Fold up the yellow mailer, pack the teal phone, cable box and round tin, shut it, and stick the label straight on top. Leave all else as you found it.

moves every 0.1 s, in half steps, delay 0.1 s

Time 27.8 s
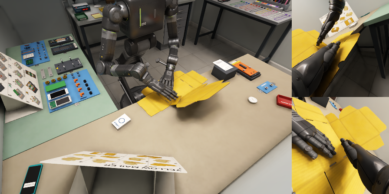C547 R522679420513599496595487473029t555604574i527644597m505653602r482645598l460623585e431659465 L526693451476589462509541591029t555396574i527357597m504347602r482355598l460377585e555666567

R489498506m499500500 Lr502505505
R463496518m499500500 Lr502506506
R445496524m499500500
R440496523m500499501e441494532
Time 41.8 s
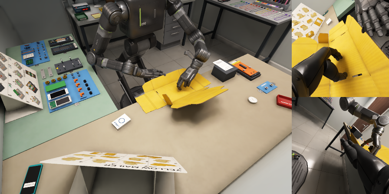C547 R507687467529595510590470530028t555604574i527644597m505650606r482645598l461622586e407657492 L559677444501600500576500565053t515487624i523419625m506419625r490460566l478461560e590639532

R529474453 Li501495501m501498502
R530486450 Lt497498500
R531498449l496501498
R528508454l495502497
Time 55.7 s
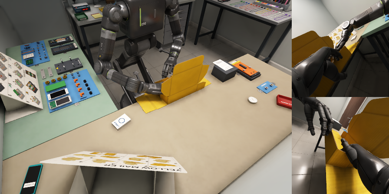C547 R521681427535591520592462509000t553605574i525581624m496628623r482645597l461624583e427657464 L530671460482582446527557578053t515487624i524419625m506419625r490460566l478461560e566662578

hold
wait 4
L502500496
hold
L500500497
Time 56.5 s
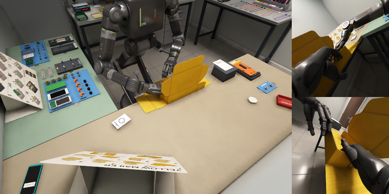C547 R521681427535592520592463509000t553605574i525581624m496628623r482645597l461624583e427657464 L530671460482582446527557578052t515487624i524419625m507420625r490460566l478461560e566662577

hold
Lt500499500
L503486508t500494500i500506500m500506500
L506466525t500493500i500507500m500507500
L523442538t501489499i499506499m500505499r500500499l501500499
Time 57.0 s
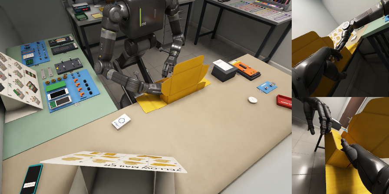C547 R521681427535592520592463509000t553605574i525581624m496628623r482645597l461624583e427657464 L530669462482582446527557578046t515484624i524423626m507423625r490460566l478461560e566662578

L545422539t500499500i500502500m500502500r501500500l501500500
L572432526502504499500t500497500i500504500m500504500
L598460506506508498500t500492499i500504500m500505500l500500499
L614488489509510498500t502475493i499513497m499512496r499500498l500500498e610424497
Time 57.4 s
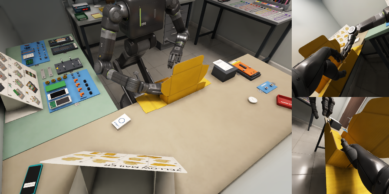C547 R521681427535592520592463509000t553605574i525581624m496628623r482645597l461624583e427657464 L541656469482583447529556578035t515478624i524428625m507428625r491460566l479461560e576657582

L622502478509512496500t500499500i500501500m500501500r499500500l500499500e597422492
L620508477508512497500t499508502l500500501e577430489
L620508477509510498500e558444484
L620508477509510498500t500506501r500500501e538462474
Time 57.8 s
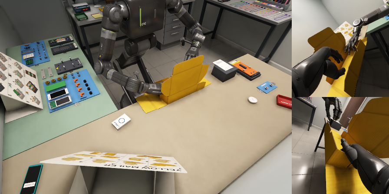C547 R521681427535591520592463509000t553605574i525581624m496628623r482645597l461624583e427657464 L569657464480587455537550578029t515475624i523431625m506431625r490460566l479461560e599638580

L618510476509512496500
L616512475508512497500
L615512473508510497500
L601526458508508497500
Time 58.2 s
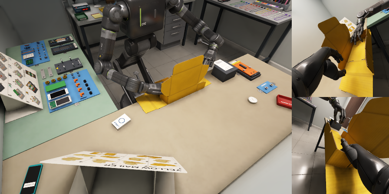C547 R521681427535591520592463509000t553605574i525581624m496628623r482645597l461624583e427657464 L591659460478589461544545578031t515476624i524430625m506430625r490460566l479461560e603635573

L580548440505506496500
L535554433
L487546440
L455532464502496499500
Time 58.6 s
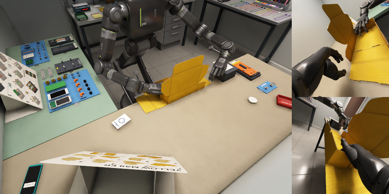C547 R521681427535591520592463509000t554605574i525580624m496628623r482645597l461624584e427657464 L603668448478591464547542577032t515477624i524430625m506430625r490460566l479461560e601636553

L444520492502488499500
L442512519502478499500
L443508533500470500500
L440504533500466500500
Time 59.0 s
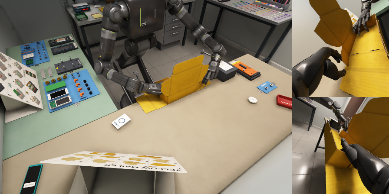C547 R521681427535591520592463509000t554605574i525580624m496628623r482645597l461624584e427657464 L593671449482591463539541582032t515477624i523430625m506430625r490460566l479461560e599640559

L434502522500464500500
L430500507500466500500
L431498492500468500500i501500500
L438498477500472500500
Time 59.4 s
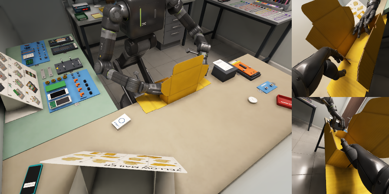C547 R521681427535591520592463509000t554605574i525580624m496628623r482645597l461624584e427657464 L579672453492591459517542589032t515477624i523430625m506430625r490460566l479461560e596644570

L449498463500482500500
L462500453500492500500
L473500448
L483502455
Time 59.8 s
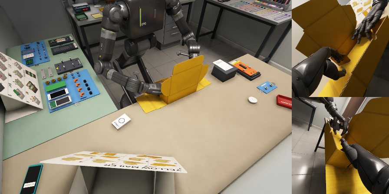C547 R521681427535592520592463509000t554605574i525581624m496628623r482645597l461624584e427657464 L569671446497591458507542590031t515477624i524430625m506431625r490460566l479461560e584654564

L492502473
Lm500498501
hold
hold
L501486524
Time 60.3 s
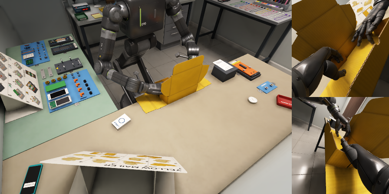C547 R521681427535592520592463509000t554605574i525581624m496628623r482645597l461624584e427657464 L567671441497591458507542590032t515477624i524430625m506430625r490460566l479461560e581655558

L500466553
L505434564500502500500
L513414563502510499500
L515434579504528499500
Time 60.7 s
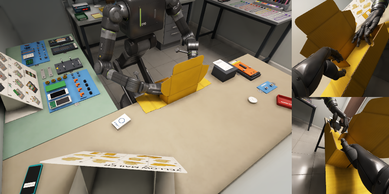C547 R521681427535592520592463509000t554605574i525581624m496628623r482645597l461624584e427657464 L568664450497591458507542590032t515477624i524430625m506430626r490460566l479461560e584653565

L512470602509546498500
L511490614509554498500m500501499e574398602
L511496614509556498500e553404593
L512510602507552500500e530426573
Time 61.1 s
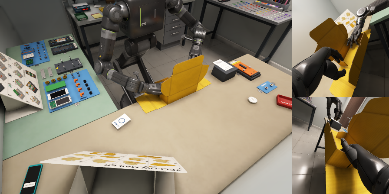C547 R521681427535592520592463509000t554605574i525581624m496628623r482645597l461624584e427657464 L570655473487593465537537585032t515477624i524430625m506430625r490460566l479461560e603632586

L510528580507546500500
L509554538506530501500
L509572496503514500500
L515566466
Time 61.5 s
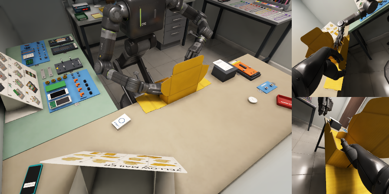C547 R521681427535592520592463509000t554605574i525581624m496628623r482645597l461624584e427657464 L571661487480594473559534574032t515477624i524430625m506431625r490460566l479461560e604627592

L524540452
L529518443500502500500
L526506438500506500500
L515500434500514500500m500499501
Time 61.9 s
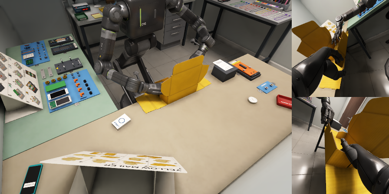C547 R521681427535592520592463509000t554605574i525581624m496628623r482645597l461624584e427657464 L576671477478594474561534572031t515477624i524430625m507431625r490460566l479461560e601636580

L501500432500522500500
L485500434502526499500
L473498441502526499500
L458500451500520500500
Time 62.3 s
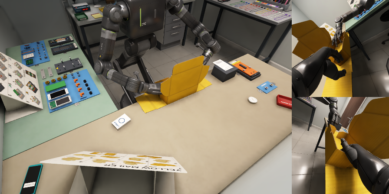C547 R521681427535591520592463509000t554605574i525581624m496628623r482645597l461624584e427657464 L576671466474594477570534563031t515477624i524430625m507431625r490460566l479461560e601638565

L447500463500514500500m499498500
L443500481
L444498492i500498500
L464500499
